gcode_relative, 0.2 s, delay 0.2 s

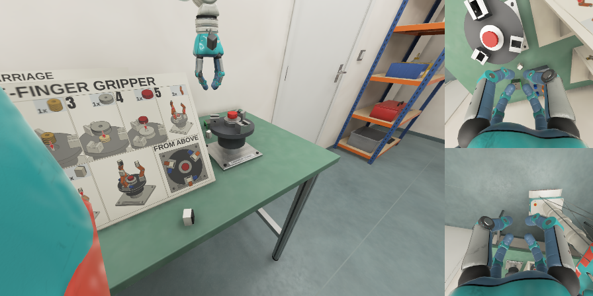R 398 -325 322, 0 0 -100, -67 75 0, 33, tips 0 -23 123, 23 0 123, 0 23 123, -23 0 123. L 470 436 223, 0 0 -100, -98 -18 0, 23, tips 0 19 123, 18 0 123, 0 -18 123, -18 0 123. Base. Head 44 33. Camera 140 62 313, 60 58 -55, 70 -72 0

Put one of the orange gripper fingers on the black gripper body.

T1 G91 G1 X0.0 Y0.0 Z0.0 A0.0 B0.0 C0.0 S32.7
T2 G91 G1 X-7.4 Y33.7 Z-7.8 A0.2 B0.3 C12.6 S0.0
T2 M100 (thumb) 0.0 -10.5 -5.6
T2 M100 (index) -15.3 0.0 -7.6
T2 M100 (middle) 0.0 15.2 -8.6
T2 M100 (ring) 14.6 0.0 -7.6
